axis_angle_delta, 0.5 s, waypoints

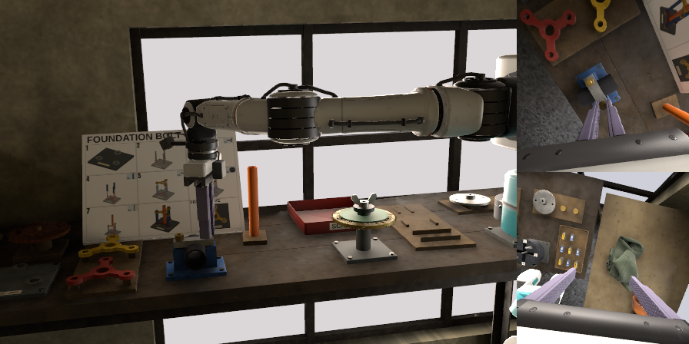R 347 -480 324, 0 0 -100, 0 -100 0, 128. L 368 667 90, 0 0 -100, 91 -42 0, 16. Base. Camera -718 797 471, 95 -22 -22, -23 -97 -3

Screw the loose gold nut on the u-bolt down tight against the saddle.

right position: 0.0 0.0 0.0
left position: 0.0 0.0 0.0; rotation: 0.00 0.00 -1.00 23.6; gripper: 3.1
base: 0.0 0.0 0.0
